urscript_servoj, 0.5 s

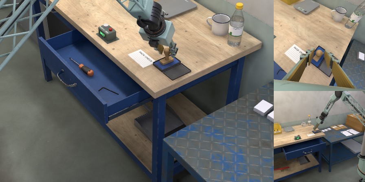R joints -9 53 90 63 12 100, 1050 230 235, 48 27 -83, 49 -87 0, 48. Torso joints 221. Camera 18 -1066 1399, 42 63 -65, 83 -56 -1
servoj([-0.1607, 0.9191, 1.5645, 1.1019, 0.2138, 1.7482])
rq_move(185)
set_torso([0.221])

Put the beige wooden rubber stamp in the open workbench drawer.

servoj([-0.1602, 0.9181, 1.5669, 1.1295, 0.2141, 1.7232])
rq_move(223)
